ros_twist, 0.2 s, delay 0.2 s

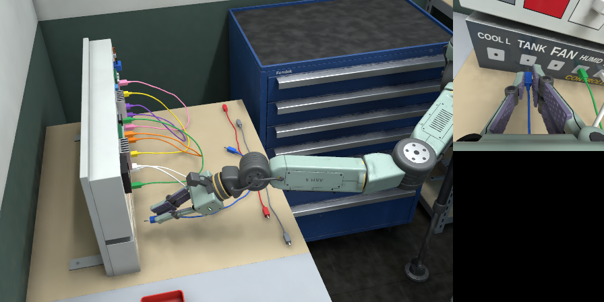R 1014 356 68, 89 10 -45, 23 -95 23, 12. Base. Camera 814 1185 914, 4 -78 -62, -100 -3 -3

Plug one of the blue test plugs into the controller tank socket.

twist: {linear: {x: 0.000, y: 0.000, z: 0.000}, angular: {x: 0.00, y: 0.00, z: 0.00}}
gripper: {position: 0.000}
cmd_vel: {linear: {x: 0.000, y: 0.000}, angular: {z: 0.00}}
